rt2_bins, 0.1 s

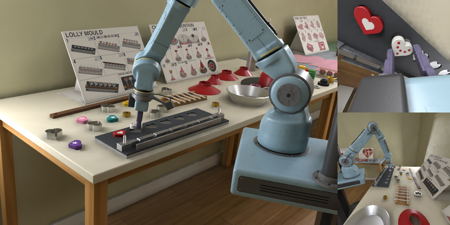R 514 13 824, 8 3 -100, 30 -95 0, 38. Base. Camera 145 1149 1303, 22 -91 -34, -96 -26 7

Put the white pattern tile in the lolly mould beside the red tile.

0 128 128 127 128 128 129 148 128 128 128
